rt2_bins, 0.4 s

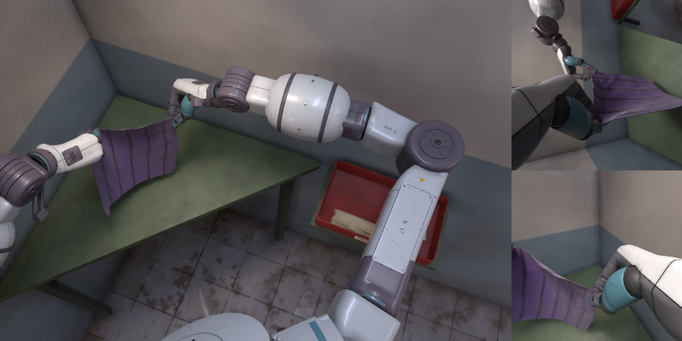R 781 -123 276, -7 54 -84, 99 13 0, 0, tips 22 48 153, 25 65 155, 7 53 150. L 760 107 339, 72 4 -69, -2 100 3, 0, tips 19 -53 153, 25 -67 155, 5 -60 154. Base. Camera 111 -87 1286, 40 -16 -90, -38 -92 0

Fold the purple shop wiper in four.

0 125 114 146 96 123 121 254 128 128 128 128 128 128 128 128 128 131 125 112 124 124 122 255 128 128 128 128 128 128 128 128 128 128 128 128
